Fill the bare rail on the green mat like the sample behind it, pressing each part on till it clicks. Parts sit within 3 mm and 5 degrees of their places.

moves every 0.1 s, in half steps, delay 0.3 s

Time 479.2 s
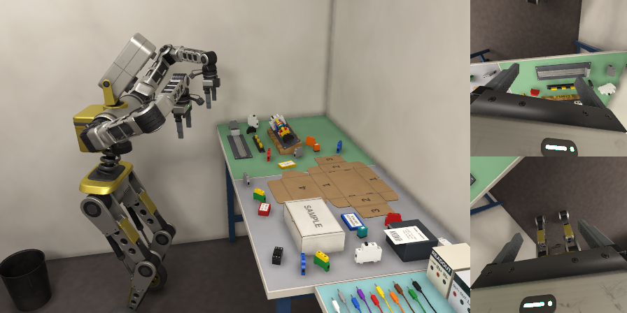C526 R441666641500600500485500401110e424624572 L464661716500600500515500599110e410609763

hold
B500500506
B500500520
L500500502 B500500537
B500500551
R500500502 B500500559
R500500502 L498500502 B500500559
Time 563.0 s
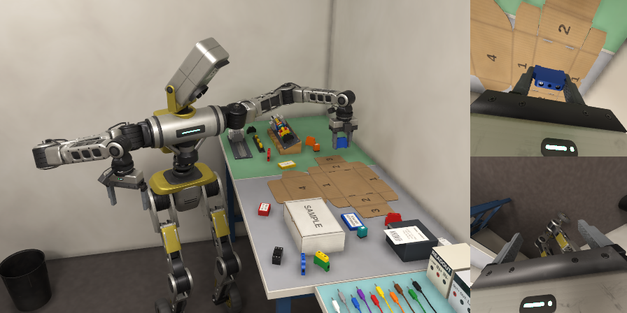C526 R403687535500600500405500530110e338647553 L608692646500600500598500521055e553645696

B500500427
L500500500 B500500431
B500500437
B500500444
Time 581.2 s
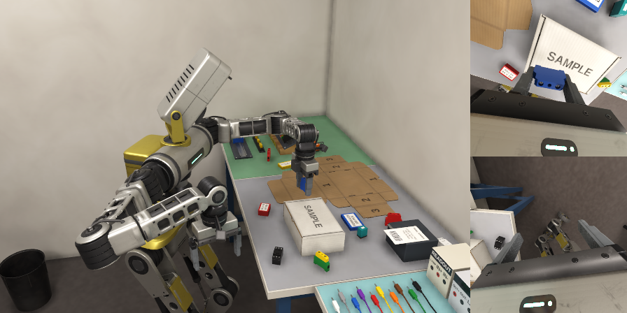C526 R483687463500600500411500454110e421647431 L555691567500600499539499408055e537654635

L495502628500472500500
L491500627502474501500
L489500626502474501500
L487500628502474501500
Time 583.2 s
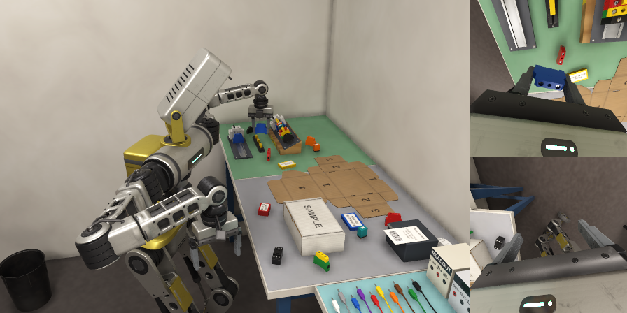C526 R483687463500600500411500454110e420647431 L521692701500600499599500484055e453648682

L433504605502472501500e504502501
L439530597502476501500e511512503
L450556583502482501500e519524506
L472570552502490501500e517524505
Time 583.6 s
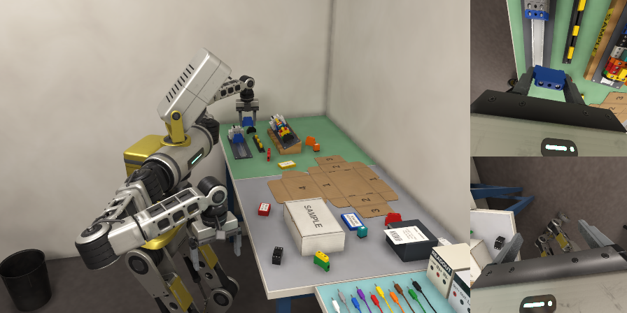C526 R483687463500600500411500454110e420647431 L505692725500600499600500505055e449647681

L492570520e506524502
L501542502e501516502
L502514499e502508501
hold
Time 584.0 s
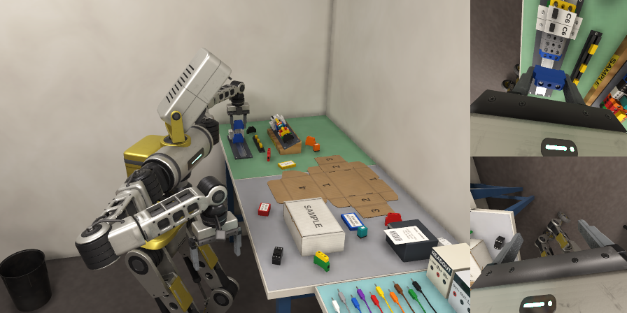C526 R483687464500600500411500454110e420647431 L495706739500600500599500517055e452652682

hold
hold
hold
L500520500
L498540501
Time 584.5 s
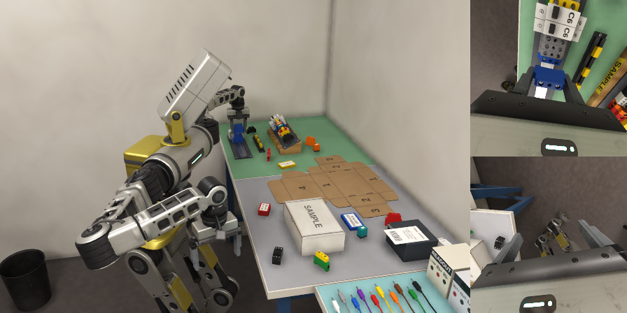C526 R483687463500600500411500454110e421647431 L495708739500600500599500516055e452653682

L498548501
L499548502
L499544502
L499536502
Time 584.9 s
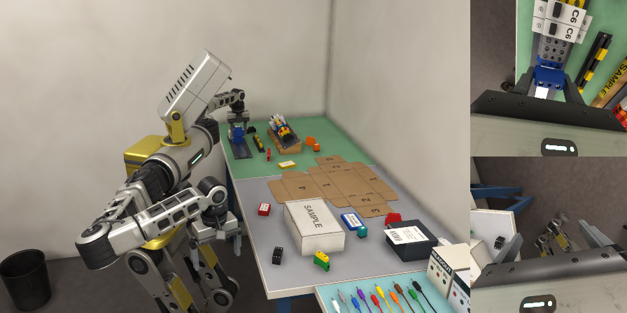C526 R483687464500600500411500454110e421647431 L495714740500600500599500516055e452655682

L499528502
L500522500
L500522500
L500530500500500500500
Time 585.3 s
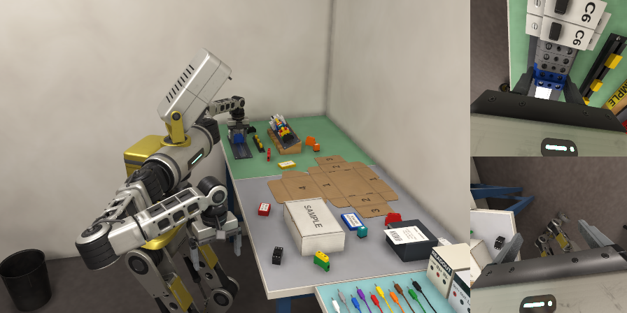C526 R483687463500600500411500454110e421647431 L495723740500600500599500516055e454660682

hold
L500532500
hold
hold
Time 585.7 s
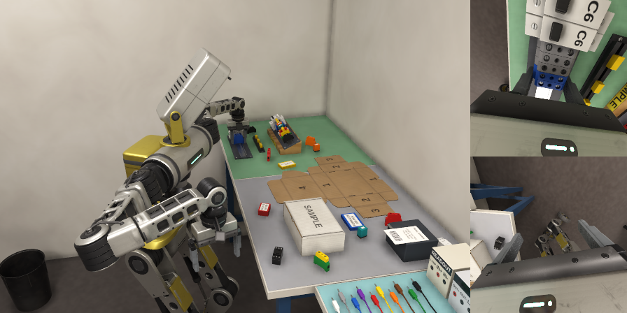C526 R483688463500600501411500454110e421647431 L495724740500600501599500516055e455660682

L500514500
L500500500
L501496498
hold
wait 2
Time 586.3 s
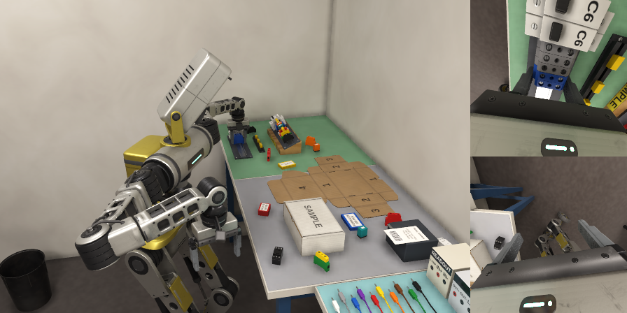C526 R483688463500600500411500454110e421647431 L495724740500600500599500516055e453660682

L501496498500500500514
hold
hold
hold
L499494502
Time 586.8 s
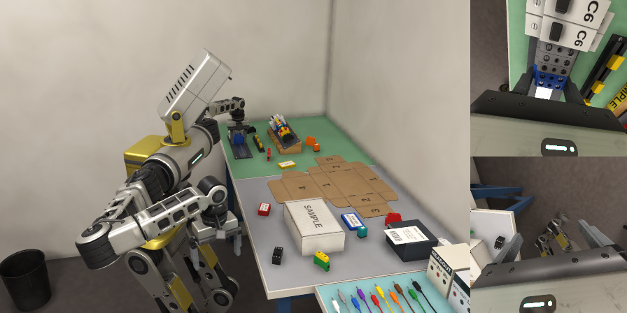C526 R483687464500600500411500454110e421647431 L495724740500600501599500516055e453659682

L499460502
L504426495499500502510
L519422464
L540438431500504500500
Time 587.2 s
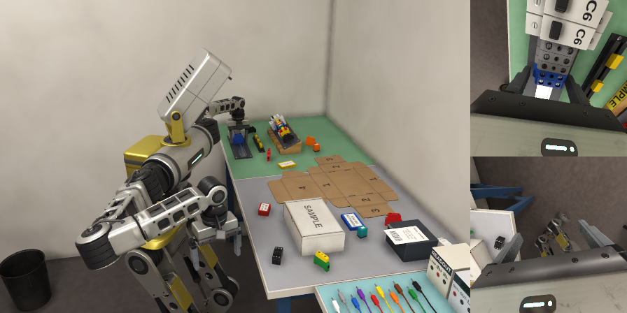C526 R483687464500600500411500454110e421647431 L495722740500600500599500516069e453659682

L553464407498522499500
L560486397498540499500
L562496391498540499500
L563500389498534499500
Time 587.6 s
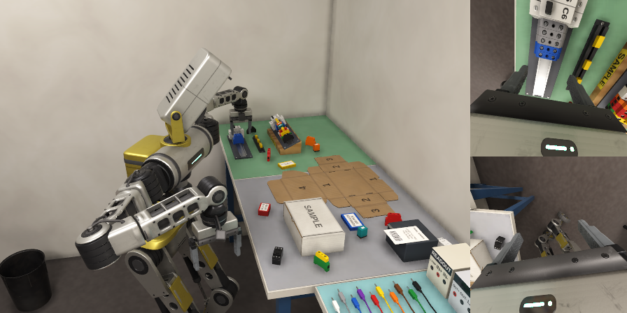C526 R483687463500600500411500454110e421647431 L501706730499600501599501513079e448652681

L561502389498530499500
L557502388498530499500
L551500386498530499500e529506507
L547500385498530499500e536510507
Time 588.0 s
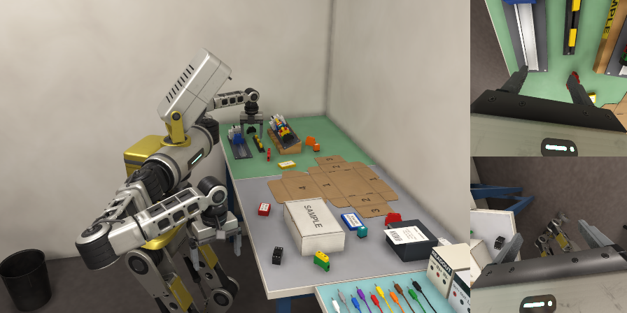C526 R483687463500600500411500454110e421647431 L516705706499600500599501484079e449651681

L544502384500530500500
L540502381500530500500
L536500379498530499500
L534500381498530499500
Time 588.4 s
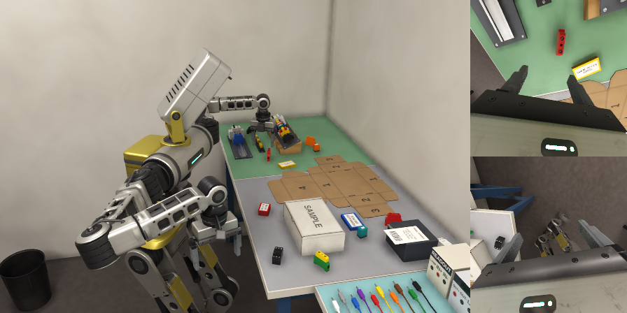C526 R483687464500600500411500454110e421647431 L527705681500600500593500462079e457652683

L530500381498530499500
L526500380498530499500
L522500379498530499500
L518500378499530502500
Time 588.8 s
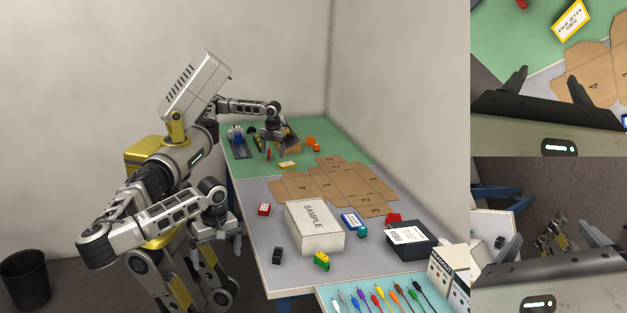C526 R483687463500600500411500454110e421647431 L536705655500600501581500442079e472651683

L514500377499530502500
L510500376498530499500
L506500376498528499500
Re500502500 L504500376498528499500e602500433
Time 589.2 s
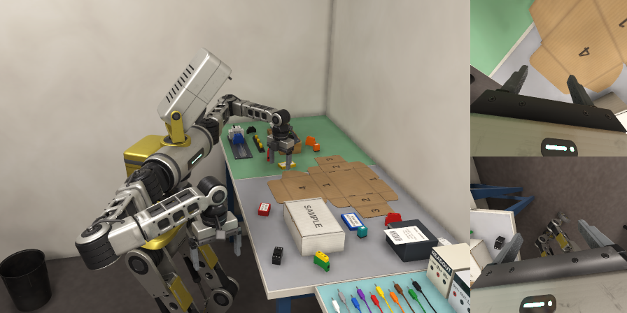C526 R483687463500600500411500454110e421647431 L541705628499600500565501424079e495652678

L500498377498530499500e599496421
L495498377500530500500e592496411
L491500376500532500500e584500402
L490500376498532499500e574500395
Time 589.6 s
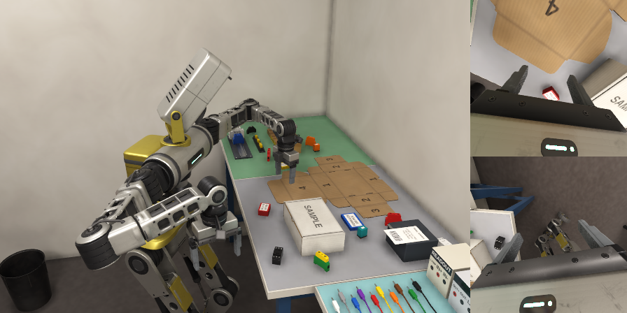C526 R483687464500600500411500454110e421647431 L543705603499600500550500413079e512653669

L485500376498530499500e561500389
L481500377498530499500e550500383
L476500378498530499500e538500380
L472500379498528499500e526500378
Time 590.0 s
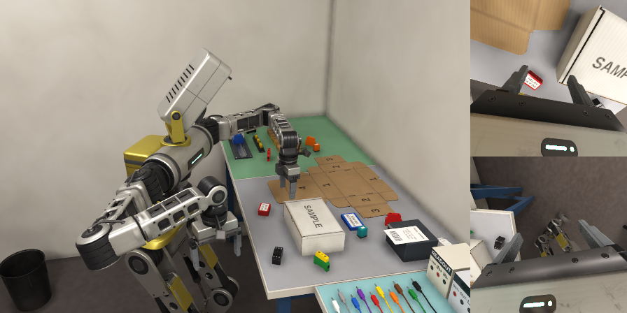C526 R483687463500600500411500454110e421648431 L542705576499600500527500404079e532653647

L469498380498528499500e514500379
L467498379498530499500e504498378
L465500381498536499500e492498381
L466502385498540499500e483502384
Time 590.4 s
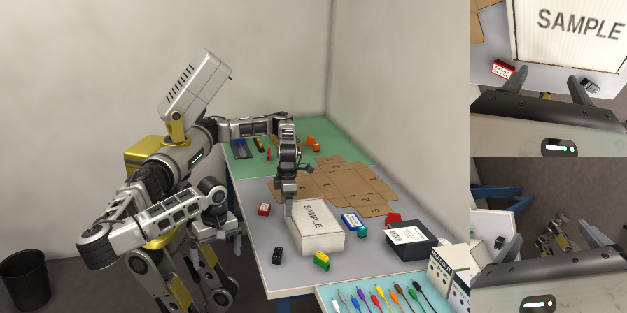C526 R483687463500600500411500454110e421648431 L537705545500600500502500400079e542653614

L471504403498526499500e478504401
L478506427e478500429
L489506461
L497502489
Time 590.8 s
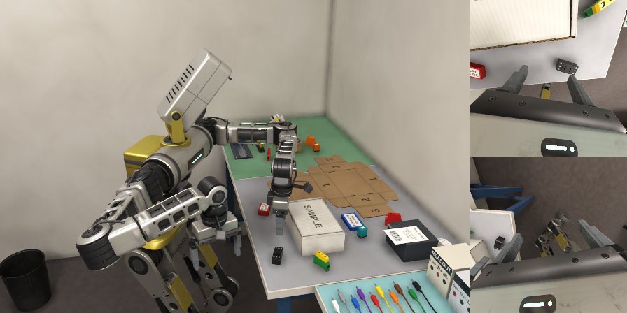C526 R483687463500600500411500454110e421648431 L531705522500600500478500402079e541652594

L500500500500500500500
hold
hold
L501528502
